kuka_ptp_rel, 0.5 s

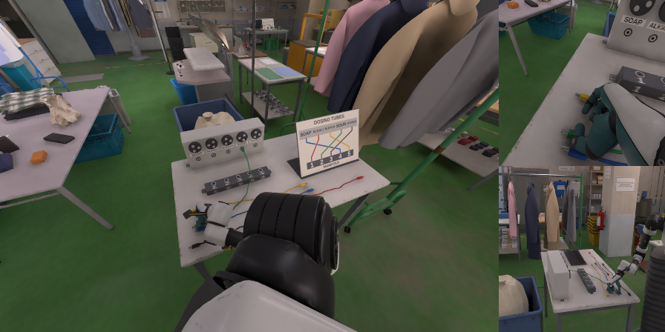R joints -22 17 116 -4 -52 70, 367 -311 828, 32 32 -89, 68 -74 -3, 9, tips 18 30 106, 18 64 107, 6 44 74, -10 40 66, -22 39 60. Torso joints 408. Base. Head -67 45. Camera 24 -78 1514, 27 -65 -71, -92 -39 1

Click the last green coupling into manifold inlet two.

PTP_REL {A1 1.28, A2 0.25, A3 -2.98, A4 0.49, A5 1.72, A6 -0.15}
GRIP(10.1)
